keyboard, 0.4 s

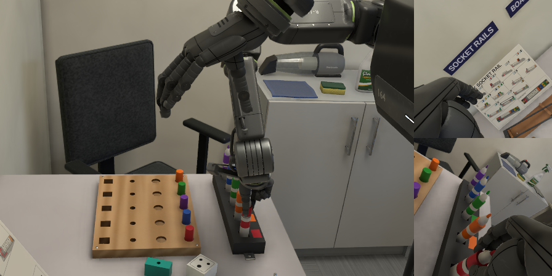R 134 618 943, 0 100 0, 27 0 96, 14, tips 13 27 104, 20 53 105, 5 54 105, -8 34 53, -18 33 48. L 17 234 576, 0 100 0, 99 0 13, 81, tips 13 10 103, 18 -89 104, 3 -90 105, -11 -90 102, -24 -88 86. Base. Camera 720, 3 43 90, 100 -7 0

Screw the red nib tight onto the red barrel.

R> d1 f1 w1 e18 x14 thumb 0 0 1 middle 0 -1 0 ring 0 0 -2 little 0 1 -2
